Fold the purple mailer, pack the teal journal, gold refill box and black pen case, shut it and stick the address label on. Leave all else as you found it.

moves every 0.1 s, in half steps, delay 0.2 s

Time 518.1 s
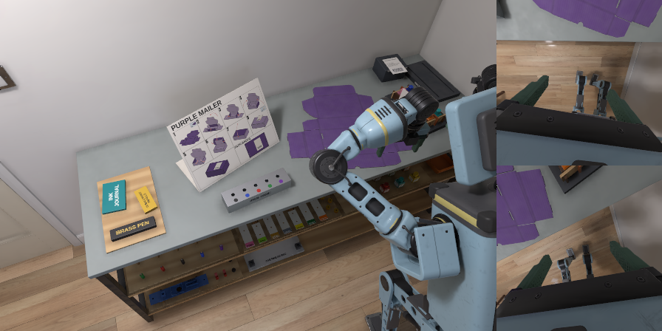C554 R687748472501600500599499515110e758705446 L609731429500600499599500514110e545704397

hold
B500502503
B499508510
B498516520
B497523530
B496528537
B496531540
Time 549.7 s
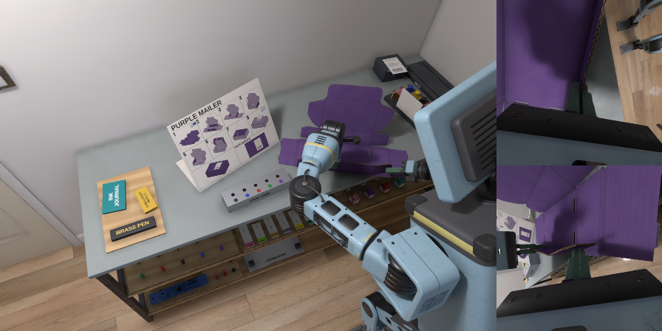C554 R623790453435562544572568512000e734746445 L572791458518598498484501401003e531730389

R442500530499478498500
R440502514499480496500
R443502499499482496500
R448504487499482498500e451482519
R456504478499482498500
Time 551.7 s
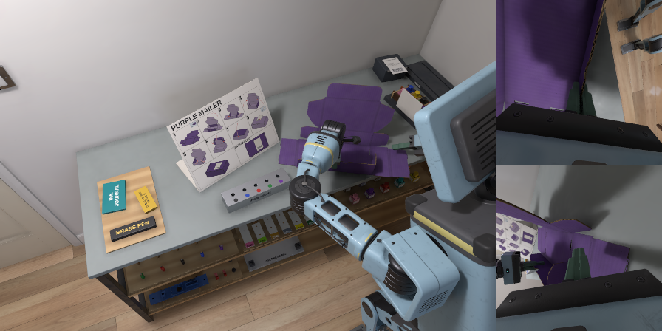C554 R637788481427559534568570523000e747729443 L572791458518598498484501401003e531730389

R477508561
R461504537
R452500508
R449496484
R466496456500504500500
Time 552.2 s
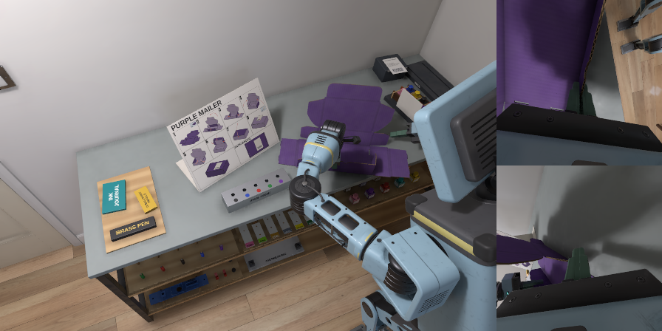C554 R637791498428559537568570521000e739724448 L572791458518598498484501401003e531730389

R482496434500508500500
R480502420499510498500e510548484
R460502418500510500500e488548493
R445502437501514502500e461548504
R436502463500516500500
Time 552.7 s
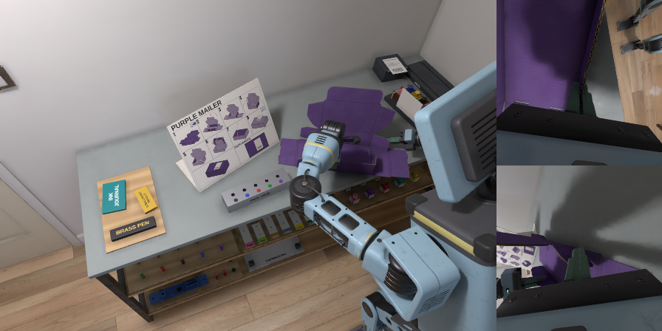C554 R629789485430559540569570518000e739734446 L572791458518598498484501401003e531730389

R435504486500516500500
R439506506500514500500
R445506525500512500500
R451502538500510500500
R465502542e457498511
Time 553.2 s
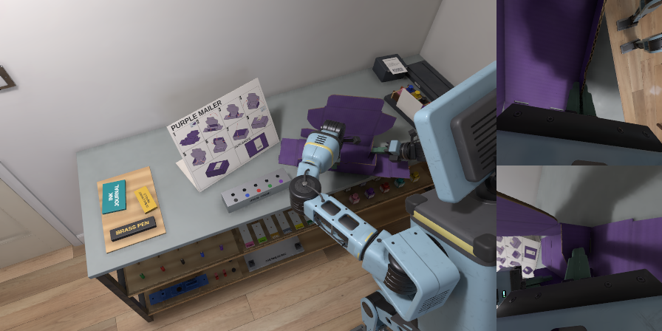C554 R613790477436559550571570508000e724745448 L572791457517598498484501401003e531730389

R479500540e474488510
R489500526e487490506
R502500506
R532498474
R562494450500502500500
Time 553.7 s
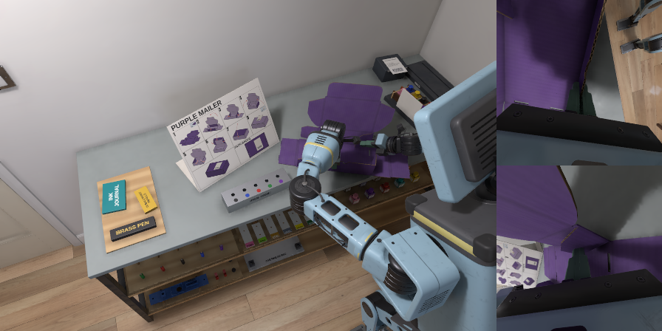C554 R604790486438559552571570505000e714745451 L572791457517598498484501401003e531730389

R571492445505510503500e568512477
R564490449511518507500e552522473
R554490458516532512500e533542471
R550490466520542517500e507558469
R546488467522546518500e489566466
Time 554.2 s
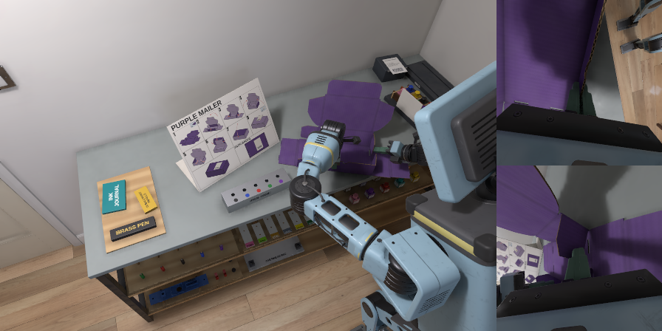C554 R618788475441555558570572503000e727748446 L572791457517598498484501401003e531730389

R546486465524548518510e477566467
R545488461525548520500e467566466
R539492457525548520518e459578454
R533500452525548520500e450592434
R526508450524550518512e443596417
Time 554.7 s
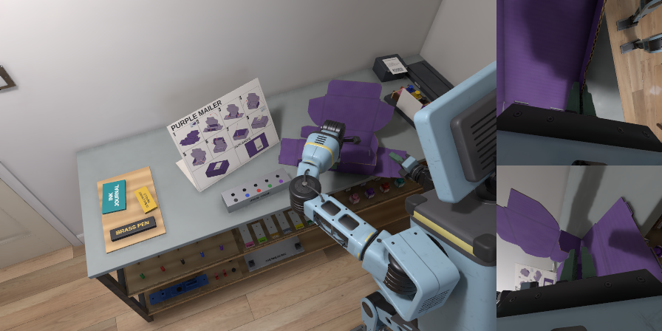C554 R631785465464532587556582493010e726764438 L572791457517598498484501401003e531730389

R517514447524550518500e433592405
R509520447524548518509e430580400
R505526448524548518500e426568397
R502534451522546518500e427554399
R501550462519538515500e441540405
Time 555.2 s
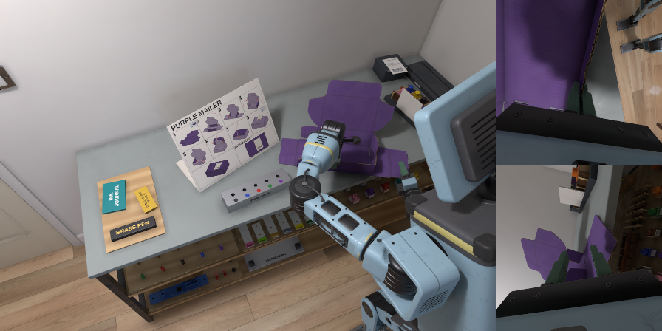C554 R637786452503508600537593491044e711787416 L572791457517598498484501401003e531730389

R501560475514528510500e458526417
R500542487507514504500e478512450
R501516496
hold
hold
